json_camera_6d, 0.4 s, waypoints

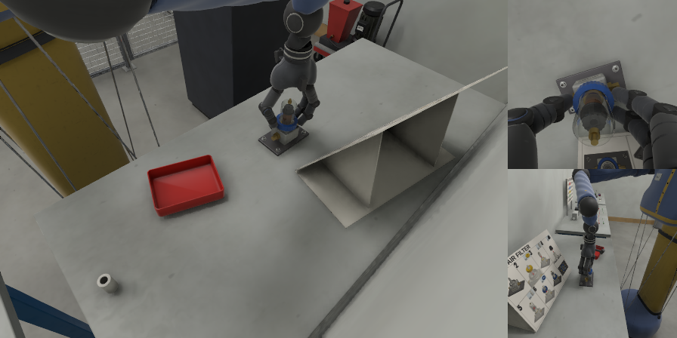R 88 -136 771, -4 62 78, 93 -27 26, 53, tips 0 -39 177, 15 37 178, -15 37 178. Camera 590, 4 -62 -78
{"arm": {"position": [0.088, -0.136, 0.771], "rotation": [-0.369, -0.735, 0.568, 0.929, -0.269, 0.256], "gripper": 0.053, "thumb": [0.000, -0.039, 0.177], "index": [0.015, 0.037, 0.178], "middle": [-0.015, 0.037, 0.178]}}

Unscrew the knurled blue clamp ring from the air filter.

{"arm": {"position": [0.088, -0.135, 0.771], "rotation": [-0.688, -0.585, 0.430, 0.725, -0.523, 0.448], "gripper": 0.035, "thumb": [0.000, -0.015, 0.170], "index": [0.015, 0.021, 0.174], "middle": [-0.015, 0.020, 0.174]}}
